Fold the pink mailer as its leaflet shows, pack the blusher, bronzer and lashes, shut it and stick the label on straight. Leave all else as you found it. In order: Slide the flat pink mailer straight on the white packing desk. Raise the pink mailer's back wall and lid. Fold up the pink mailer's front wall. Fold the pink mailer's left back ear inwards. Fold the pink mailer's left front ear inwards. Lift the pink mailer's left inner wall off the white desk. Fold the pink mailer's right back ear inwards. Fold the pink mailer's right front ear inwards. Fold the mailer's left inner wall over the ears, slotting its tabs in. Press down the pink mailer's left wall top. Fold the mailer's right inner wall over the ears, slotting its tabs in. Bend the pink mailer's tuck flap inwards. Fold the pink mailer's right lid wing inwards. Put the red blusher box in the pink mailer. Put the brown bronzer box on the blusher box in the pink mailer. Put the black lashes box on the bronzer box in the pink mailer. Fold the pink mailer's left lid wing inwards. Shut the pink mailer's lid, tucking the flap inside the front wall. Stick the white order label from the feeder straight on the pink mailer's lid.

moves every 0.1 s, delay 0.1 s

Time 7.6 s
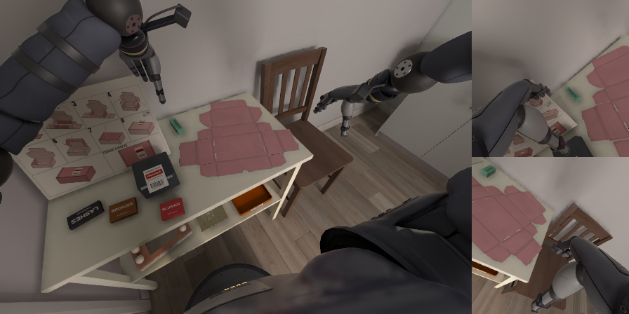C553 R571593356500600500460500592096t515488623i521606624m504606625r487607622l472604602e599490280 L447569361500600500539500408096t515512623i521394624m504394625r487393622l472396602e405551284 E477552

hold
E510498
E535494
E567488
E591484
E596483
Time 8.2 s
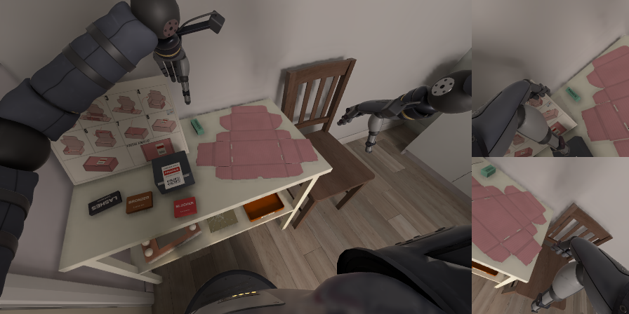C551 R592594341500600500477500597096t515488623i521606624m504606625r487607622l472604602e606490261 L470569368500600500523500403096t515512623i521394624m504394625r487393622l472396602e416552299 E487550

E579486
E548491
hold
hold
hold
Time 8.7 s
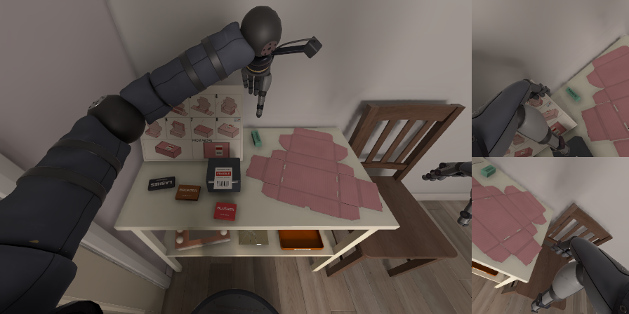C547 R623595305500600500509500600096t515488623i521606624m504606625r487607622l472604602e611492224 L517571369500600500490500400096t515512623i521394624m504394625r487393622l472396602e443553322 E506547

hold
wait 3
B500500496
B500500490
B500500482
B500500476
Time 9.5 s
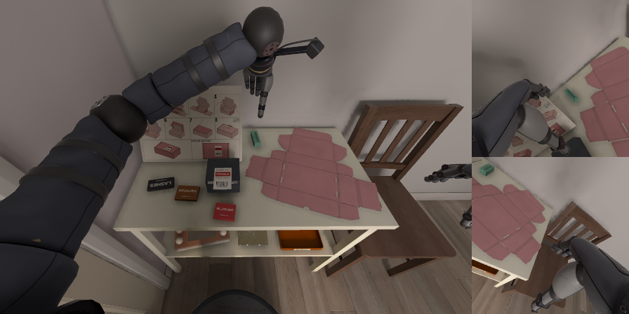C547 R623595304500600500510500600096t515488623i521606624m504606625r487607622l472604602e611492225 L517571369500600500490500401096t515512623i521394624m504394625r487393622l472396602e443553321 E506547

R501500499 B500500471
L501500499 B500500465
B500500459
R500500499 B499500454
L501499500 B499500449
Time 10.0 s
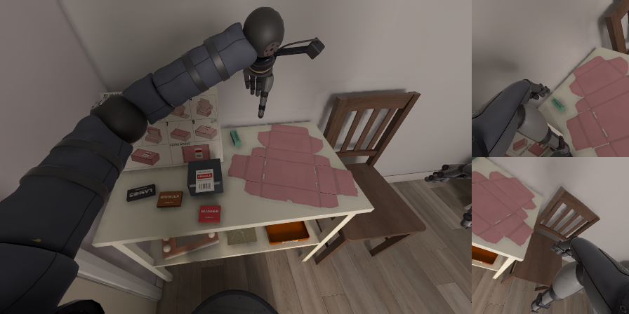C547 R623595304500600500510500600096t515488623i521606624m504606625r487607622l472604602e611492226 L518571369500600500490500401096t515512623i521394624m504394625r487393622l472396602e441553321 E506547

B500500444
B500500439
R501500500 B500500435
B500500432
L501500499 B499500428
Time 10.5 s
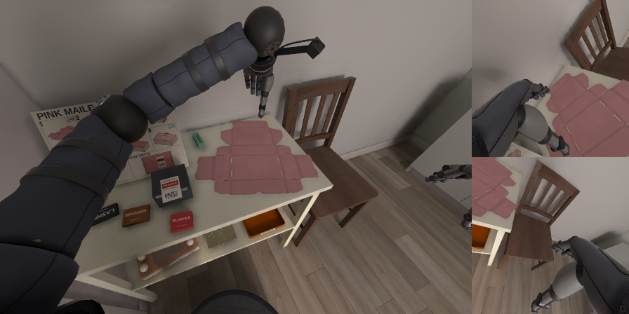C547 R623595304500600500510500600096t515488623i521606624m504606625r487607622l472604602e611492226 L518571369500600500490500401096t515512623i521394624m504394625r487393622l472396602e441553320 E506547

B499500425
B500500422
B500500420
B499500418
B499500417
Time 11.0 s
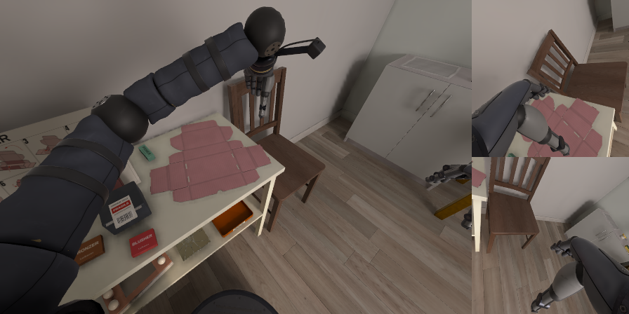C547 R623595304500600500510500600096t515488623i521606624m504606625r487607622l472604602e611492227 L518571369500600500490500401096t515512623i521394624m504394625r487393622l472396602e440553320 E506547

R500499498 B500500417
B500500416
B499500416
R499500500 B499500417
B500500419
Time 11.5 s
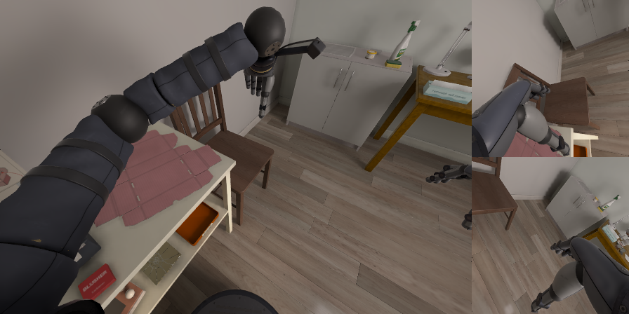C547 R623595303500600500510500600096t515488623i521606624m504606625r487607622l472604602e611492226 L518571369500600500490500401096t515512623i521394624m504394625r487393622l472396602e440553320 E506547

B500500420
B499500422
B499500425
B500500428
B500500431
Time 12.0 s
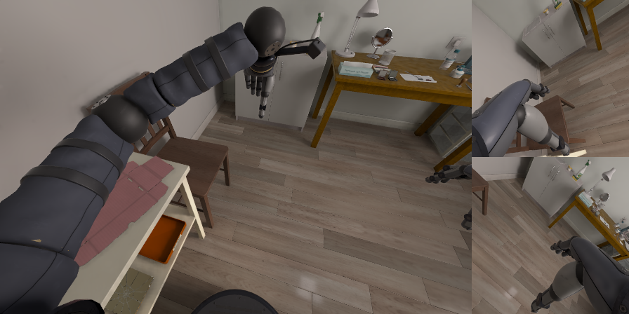C547 R623595303500600500510500600096t515488623i521606624m504606625r487607622l472604602e611492226 L518571369500600500490500401096t515512623i521394624m504394625r487393622l472396602e441553320 E506547

B500500435
L499500500 B500500440
B499500445
B499500449
R499499500 B500500454
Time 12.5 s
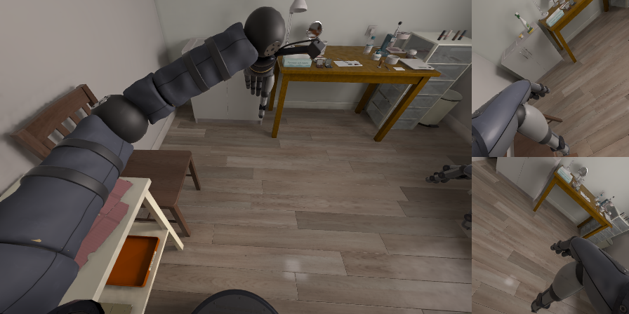C547 R623595303500600500510500600096t515488623i521606624m504606625r487607622l472604602e611492223 L518571369500600500490500401096t515512623i521394624m504394625r487393622l472396602e443553322 E506547

R499500501 L499500500 B500500460
B500500466
B500500471
R499499500 B500500477
L499499500 B500500484
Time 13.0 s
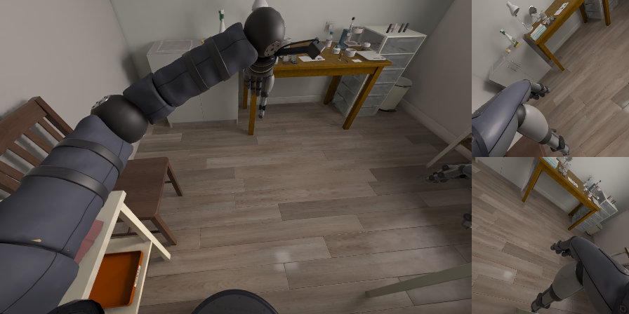C547 R623595304500600500510500600096t515488623i521606624m504606625r487607622l472604602e611492225 L518571369500600500490500401096t515512623i521394624m504394625r487393622l472396602e442553321 E506547

R499500501 L498500500 B500500490
hold
B505500504
B515500514
B527501523
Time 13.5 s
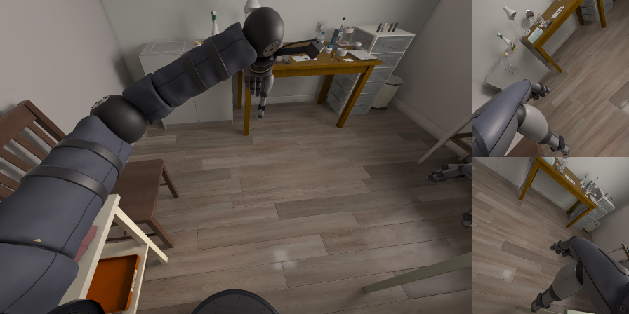C547 R623595304500600500510500600096t515488623i521606624m504606625r487607622l472604602e611492225 L517571369500600500490500401096t515512623i521394624m504394625r487393622l472396602e443553323 E506547

R499501505 L499503505 B537501531
L498503505 B545501537
B553502543
B559503550
L498500502 B563503552
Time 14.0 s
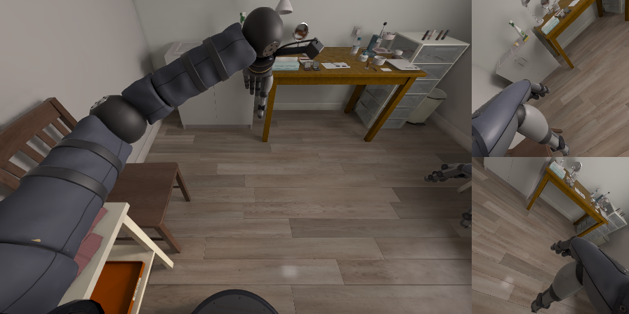C547 R623595304500600500510500600096t515488623i521606624m504606625r487607622l472604602e611492224 L517571369500600500490500401096t515512623i521394624m504394625r487393622l472396602e443553322 E506547

L498501503 B565503552
R499500501 B565503553
B563503552
B560503549
B555503545
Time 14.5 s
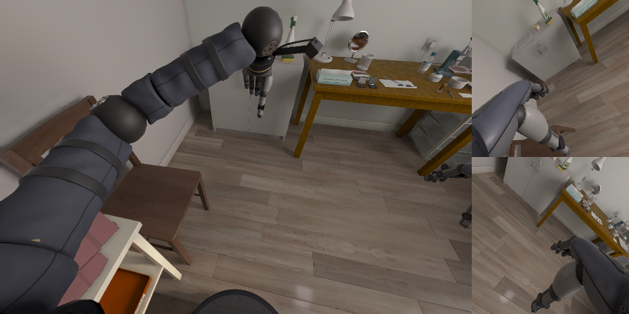C547 R623595304500600500510500600096t515488623i521606624m504606625r487607622l472604602e610491218 L517571369500600500490500401096t515512623i521394624m504394625r487393622l472396602e444553319 E506547

B548502539
L500499498 B539502531
B530501523
B520501515
R501499496 L501498497 B509501506
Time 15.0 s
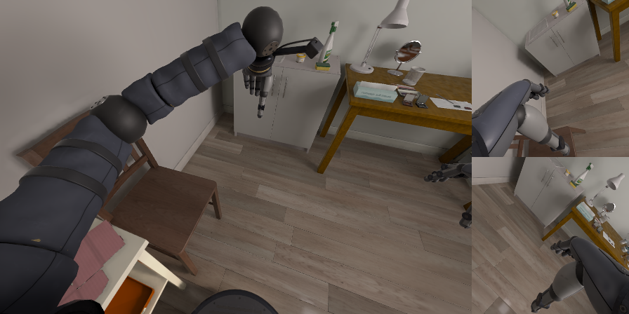C547 R623595304500600499510501600096t515488623i521606624m504606625r487607622l472604602e611491222 L517571369500600500490500401096t515512623i521394624m504394625r487393622l472396602e443553320 E506547

B501501505
L501498496 B497501509
B496501519
B495500528
R498500503 L497501502 B494500535
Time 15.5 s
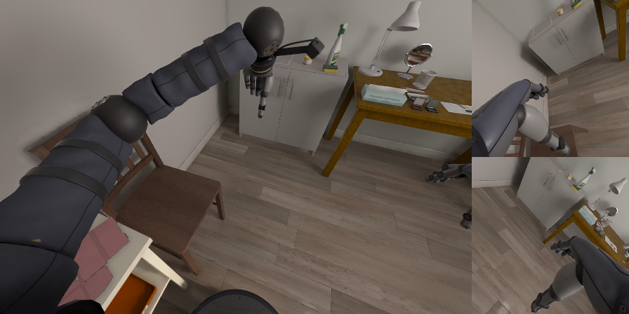C547 R623595304500600500510500600096t515488623i521606624m504606625r487607622l472604602e611492223 L517570369500600500490500401096t515512623i521394624m504394625r487393622l472396602e444553323 E506547

R498499502 B492500541
B491500547
B490500554
L499499500 B489500560
R499500501 B487500565
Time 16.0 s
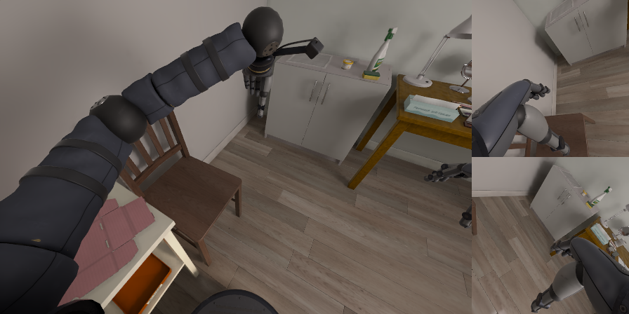C547 R623595304500600500510500600096t515488623i521606624m504606625r487607622l472604602e611492224 L517571369500600500490500401096t515512623i521394624m504394625r487393622l472396602e443553322 E506547

B486500570
L499500499 B486500575
B485499579
R499500500 L499500500 B484499582
B484499584
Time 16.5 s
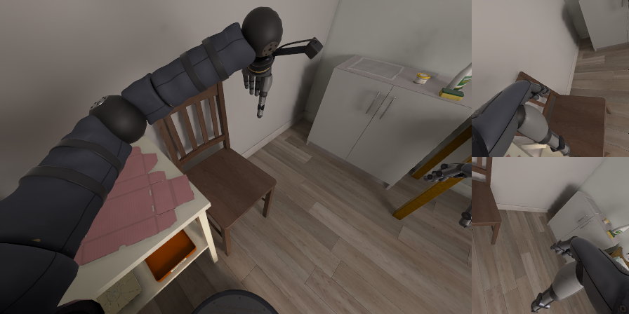C547 R623595304500600500510500600096t515488623i521606624m504606625r487607622l472604602e611491222 L517571369500600500490500401096t515512623i521394624m504394625r487393622l472396602e446553324 E506547

B484499586
B484499586
R500500500 B483499586
B483499585
B484499583
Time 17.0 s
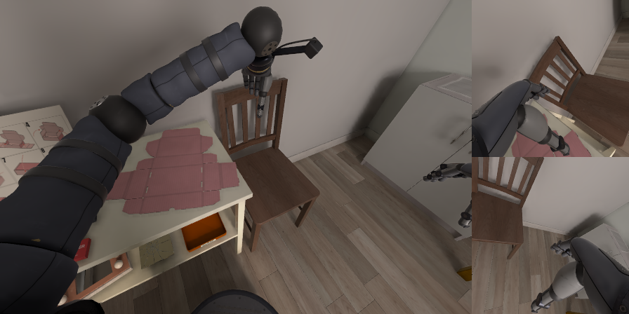C547 R623595304500600500510500600096t515488623i521606624m504606625r487607622l472604602e611491222 L517571369500600500490500401096t515512623i521394624m504394625r487393622l472396602e446553324 E506547

B485499580
B485499577
B486499573
B487499568
B488499562
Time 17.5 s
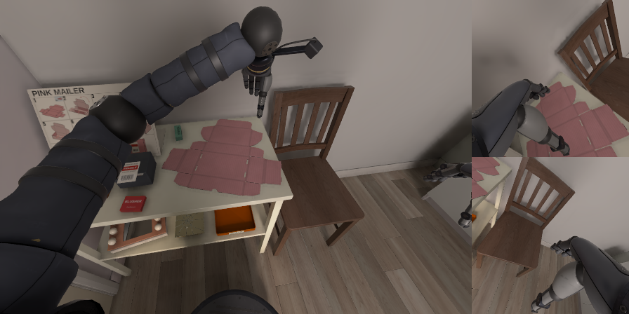C547 R623595305500600500510500600096t515488623i521606624m504606625r487607622l472604602e611491223 L517571369500600500490500401096t515512623i521394624m504394625r487393622l472396602e445553324 E506547

R501500499 L501500500 B489499556
B490499549
B492499542
B493500534
L501500500 B494500526
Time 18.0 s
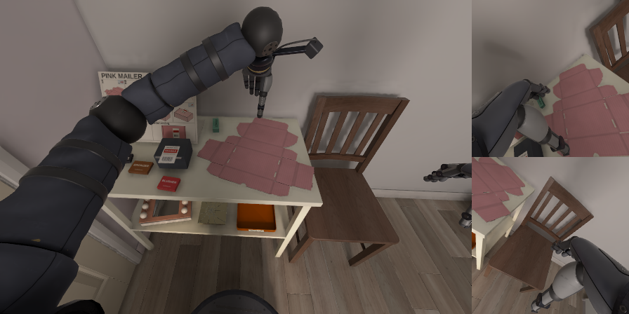C547 R623595304500600500510500600096t515488623i521606624m504606625r487607622l472604602e611491223 L517571369500600500490500401096t515512623i521394624m504394625r487393622l472396602e444553323 E506547

R501500499 B496500519
B498500512
R501500499 L501500500
hold
hold
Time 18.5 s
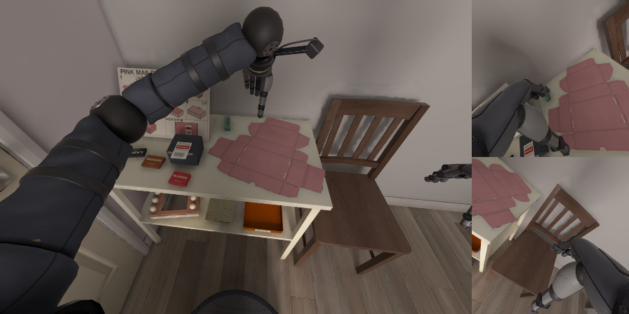C547 R623595304500600500510500600096t515488623i521606624m504606625r487607622l472604602e611492224 L517571369500600500490500401096t515512623i521394624m504394625r487393622l472396602e443553322 E506547

hold
hold
hold
hold
hold
R500499503502501501500
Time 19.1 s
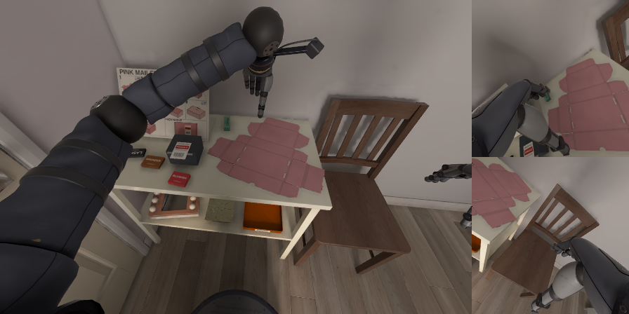C547 R623595304500600500510500600096t515488623i521606624m504606625r487607622l472604602e611492224 L517571369500600500490500401096t515512623i521394624m504394625r487393622l472396602e443553322 E506547

R500497507505502503500
R500495512508504504500
R501493516510505506500
R501491519513506508500
R502489523515508509500
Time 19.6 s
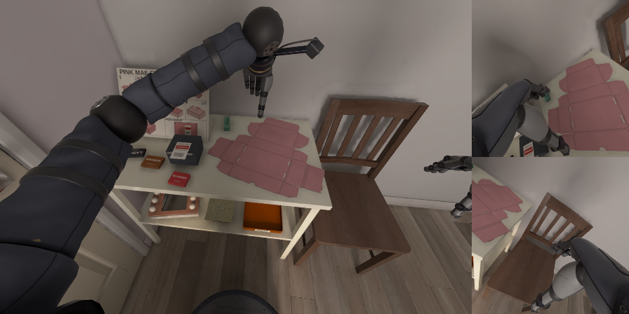C547 R623592311492599514517488598096t515488623i521606624m504606625r487607622l472604602e615496221 L517571369500600500490500401096t515512623i521394624m504394625r487393622l472396602e443553322 E506547

R504487525516511510500
R506485527517512512500e521532487
R507486528518513513500e525541486
R508487528517515515500e524545490
R508489528515516517500e522547496
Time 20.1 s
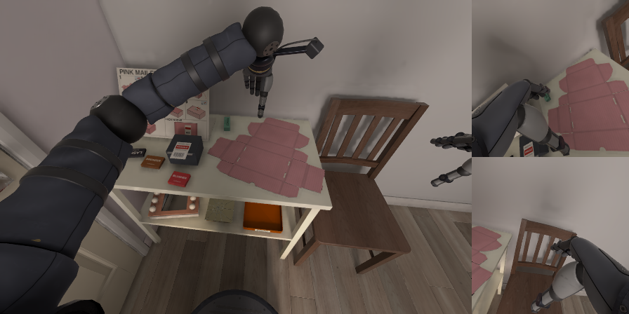C547 R625584326478586547543465584096t515488623i521606624m504606625r487607622l472604602e626512214 L517571369500600500490500401096t515512623i521394624m504394625r487393622l472396602e443553322 E506547

R505493528512515519500e520549502
R500496528509514520500e518552508
R494500529506512521500e516555512
R487505529502509520500e512554521
R480511530497506517500e507550528
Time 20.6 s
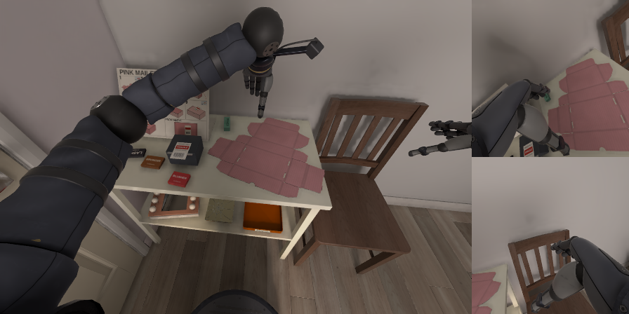C547 R625582343465565567574475563096t515488623i521606624m504606625r487607622l472604602e636540216 L517571369500600500490500401096t515512623i521394624m504394625r487393622l472396602e443553322 E506547

R473515530492501513500e504547535
R467518528488496506500e500540539
R462520526486491498500e495532546
R460520523484486491500e492524548
R462519517484482486500e490515545
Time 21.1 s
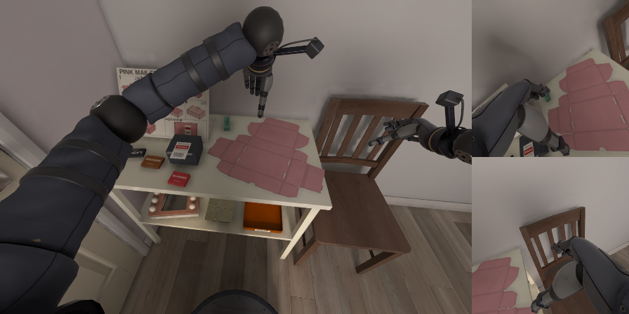C547 R609590357454570554574496567096t515488623i521606624m504606625r487607622l472604602e637563237 L517571369500600500490500401096t515512623i521394624m504394625r487393622l472396602e443553322 E506547

R465515513485480483500e489506542
R468510509486479481500e488500540
R471506506487478481500e487495538
R474502504488479482500e487493534
R477499502489481484500e487492530
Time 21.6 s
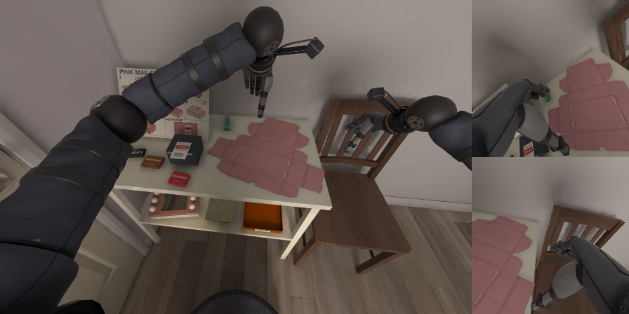C547 R590598362470595512539501592096t515488623i521606624m504606625r487607622l472604602e631566260 L517571369500600500490500401096t515512623i521394624m504394625r487393622l472396602e443553322 E506547

R481497501491482486500e488491525
R484495500492484487500e489491521
R487495499493487489500e490491518
R491496499495490492500e492491514
R494496499497493494500
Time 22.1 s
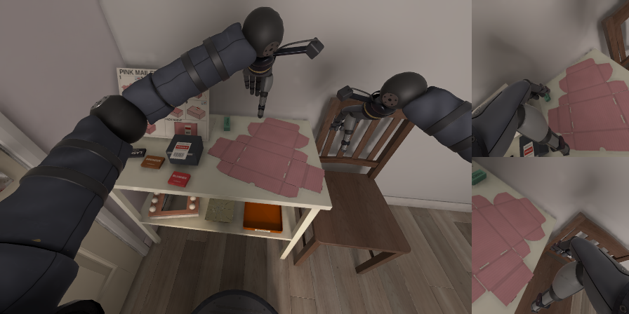C547 R582597361493599491513510599096t515488623i521606624m504606625r487607622l472604602e624561273 L517571369500600500490500401096t515512623i521394624m504394625r487393622l472396602e443553322 E506547

R497497499498496497500
R499499499499498499500
hold
hold
L488509514499504500500
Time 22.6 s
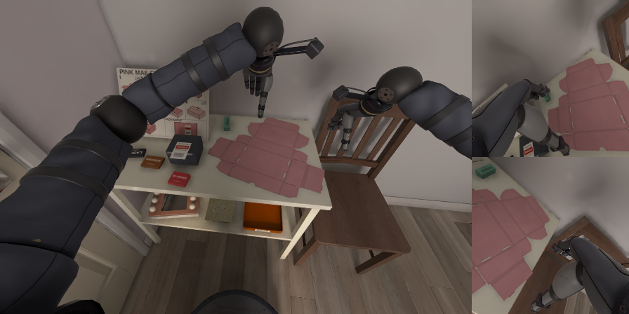C547 R581596361499599488506512599096t515488623i521606624m504606625r487607622l472604602e623559276 L517571369500600500490500401096t515512623i521394624m504394625r487393622l472396602e443553322 E506547

L476519527497509501500
R499500501 L469524533496510501500
L470523533497510500500
L472522532498510500500
L473522531498510501500
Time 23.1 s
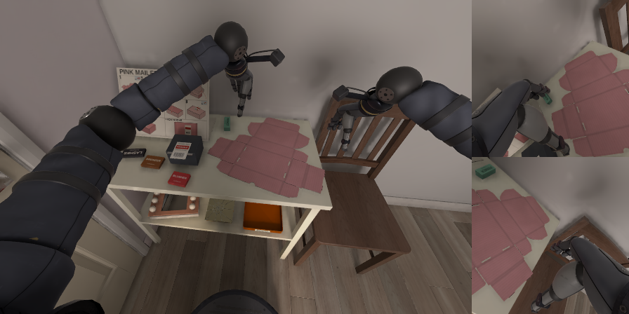C547 R581596361499599488506512599096t515488623i521606624m504606625r487607622l472604602e623559276 L504581384499600495474495404096t515512623i521394624m504394625r487393622l472396602e435558321 E506547

L472522531497510501500
L472523532497510501500
L472523532497510501500
L474521529498510501500
L484512517
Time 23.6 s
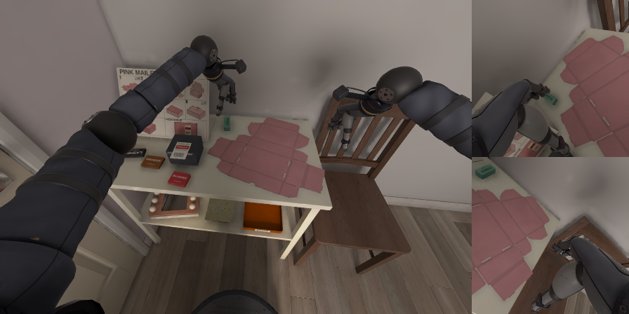C547 R581596361499599488506512599096t515488623i521606624m504606625r487607622l472604602e623559276 L488594401495599489456488411096t515512623i521394624m504394625r487393622l472396602e435561321 E506547

L495504505
hold
L499499500500500500500
hold
hold
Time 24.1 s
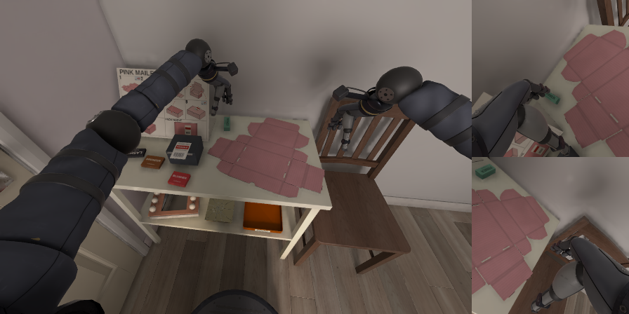C547 R581596361499599488506512599096t515488623i521606624m504606625r487607622l472604602e623559276 L486596404494599489453488412096t515512623i521394624m504394625r487393622l472396602e437561321 E506547

hold
hold
L501500500e506509499
Le510515498
Le511513499
Le510510499
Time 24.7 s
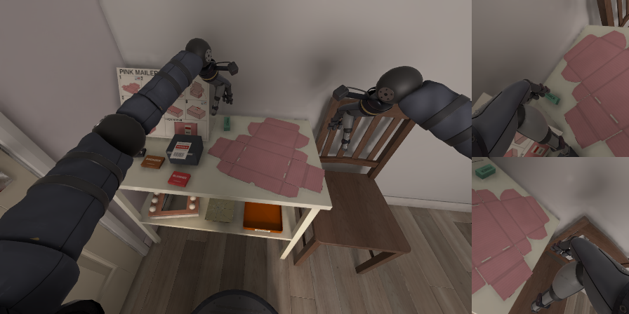C547 R581596361499599488506512599096t515488623i521606624m504606625r487607622l472604602e623559276 L486596404495599489453488412096t515512623i521394624m504394625r487393622l472396602e439564321 E506547

L500500499e510511498
Le511511498
Le510508498
hold
hold
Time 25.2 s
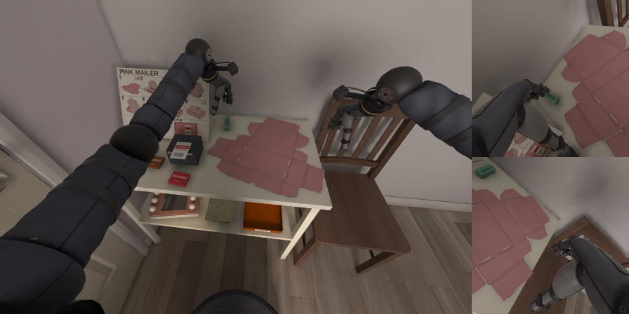C547 R581596361499599488506512599096t515488623i521606624m504606625r487607622l472604602e623559276 L486596404495599489453488412096t515512623i521394624m504394625r487393622l472396602e445569320 E506547

hold
hold
R500503500e500503500 L500503500e501504500
R500511500e500511500 L500511500e501512500
R500519500e500519500 L500519500e500519500
R500524500e500523500 L500524500e500523500
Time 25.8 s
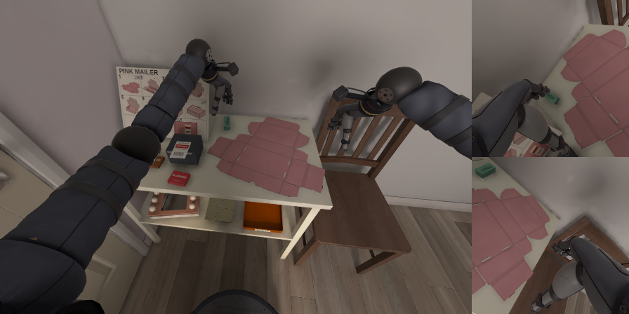C547 R581596361499599488506512599096t515488623i521606624m504606625r487607622l472604602e623559276 L486596404494599489453488412096t515512623i521394624m504394625r487393622l472396602e445570320 E506547

R500526500e500523499 L500526500e499524499
R500523500e500521500 L500523500e500522499
R500519500e500519500 L499519500e500520500
R499516500e500519501 L500517499e500519501
R499512500e500516501 L500512500e500515501
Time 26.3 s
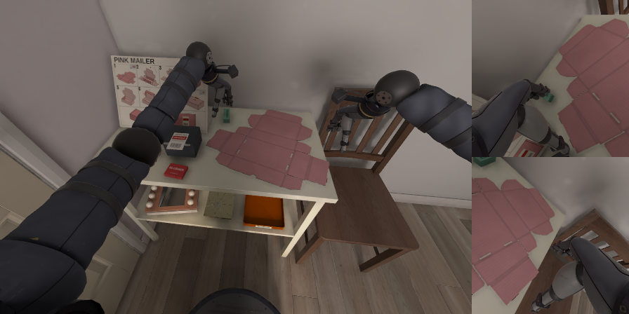C547 R581598361499599488506512599096t515488623i521606624m504606625r487607622l472604602e623560276 L486597404494599489453488412096t515512623i521394624m504394625r487393622l472396602e445571320 E506547

L500504500
hold
R500499499
hold
hold
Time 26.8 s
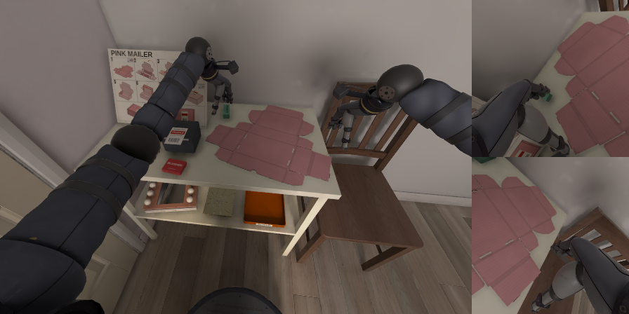C547 R580595361499599488506512599096t515488623i521606624m504606625r487607622l472604602e623558276 L486595404494599489453488412096t515512623i521394624m504394625r487393622l472396602e445569320 E506547

R500519501 L499523501
R500536501 L499544500
R499543501 L499553501
R499542501 L499549501
R500535500 L500536500
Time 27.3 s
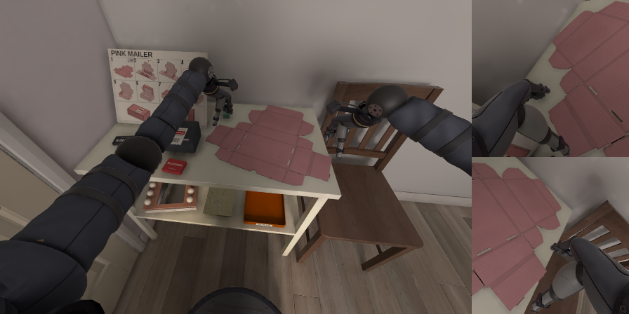C547 R580608361499599488506512599096t515488623i521606624m504606625r487607622l472604602e623564275 L485610404494599489453488412096t515512623i521394624m504394625r487393622l472396602e445577318 E506547

R500527500 L500521499
R500519500 L500514500
R500513500 L499513500
R500506500 L500507500
L499506499
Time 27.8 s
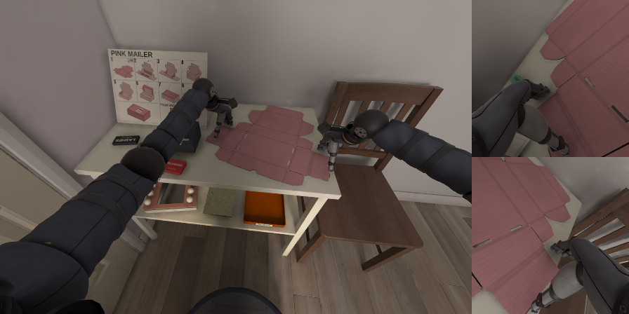C547 R580622362499599488506512599096t515488623i521606624m504606625r487607622l472604602e622569275 L486623405495599490453489412096t515512623i521394624m504395625r487393622l472396602e445582317 E506547

hold
hold
Lm500498501
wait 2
R500501502 Lm500497500
hold
